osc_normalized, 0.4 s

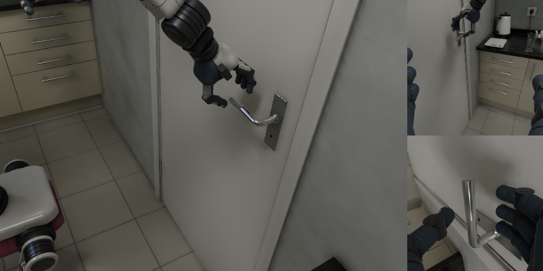R 690 -410 1059, 57 0 -82, 82 0 57, 46, tips 0 -33 145, 23 31 146, 0 31 146, -23 31 146. L 407 64 1152, 39 -92 -7, -92 -38 -9, 126, tips 0 76 145, 23 -74 147, 0 -74 147, -23 -74 147. Camera 247 -974 1517, 42 64 -64, 86 -50 6

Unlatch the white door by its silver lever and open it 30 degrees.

[0.103, -0.060, -0.380, -0.004, -0.045, -0.009, 0.27, 0.000, 0.000, 0.000, 0.000, 0.000, 0.000, 0.000, 0.000, 0.000, 0.000, 0.000, 0.000, 0.000, 0.000, 0.000, 0.000, 0.000, 0.000, -1.00, 0.000, 0.000, 0.000, 0.000, 0.000, 0.000, 0.000, 0.000, 0.000, 0.000, 0.000, 0.000]
